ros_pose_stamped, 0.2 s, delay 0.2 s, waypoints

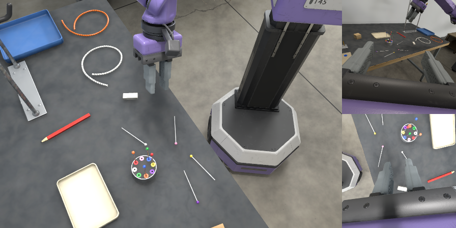R 445 -480 239, 37 0 -93, 54 -81 22, 26. L 520 25 274, 0 -100 -7, -100 0 -1, 94. Camera 845 -414 785, -51 -4 -86, -10 100 1
right_pose: {position: {x: 0.4452, y: -0.4803, z: 0.2391}, orientation: {x: 0.935, y: 0.300, z: 0.180, w: 0.059}}
right_gripper: {position: 0.0260}
left_pose: {position: {x: 0.5201, y: 0.0255, z: 0.2739}, orientation: {x: 0.514, y: -0.521, z: 0.485, w: 0.479}}
left_gripper: {position: 0.0940}

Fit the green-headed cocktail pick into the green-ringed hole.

right_pose: {position: {x: 0.5178, y: -0.5034, z: 0.1691}, orientation: {x: 0.948, y: 0.262, z: 0.175, w: 0.053}}
right_gripper: {position: 0.0150}
left_pose: {position: {x: 0.5202, y: 0.0256, z: 0.2739}, orientation: {x: 0.513, y: -0.521, z: 0.485, w: 0.479}}
